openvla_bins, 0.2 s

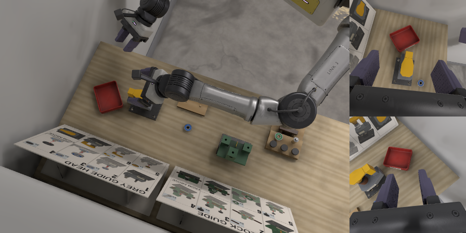R -172 -251 1192, -62 66 43, -62 -75 25, 38. L -110 -94 1114, -72 -3 69, 33 -89 30, 94. Camera 1237, 0 -32 -95

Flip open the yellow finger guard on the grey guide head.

135 149 121 128 125 119 104 141 147 122 128 125 119 255
